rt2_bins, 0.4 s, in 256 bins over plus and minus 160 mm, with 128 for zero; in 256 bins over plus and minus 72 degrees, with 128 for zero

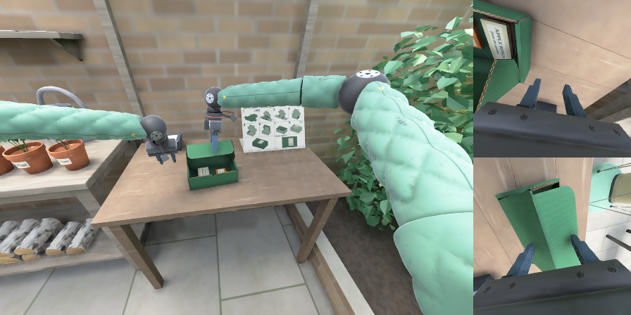R 818 -3 992, -21 12 -97, -97 -10 20, 72. L 800 208 942, 36 4 -93, -11 99 0, 44. Base. Head -9 34. Camera 149 -9 1385, 81 -12 -57, -15 -99 0

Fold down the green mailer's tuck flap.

0 129 127 127 128 128 128 89 204 123 115 123 167 127 111 128 128 128 128 128
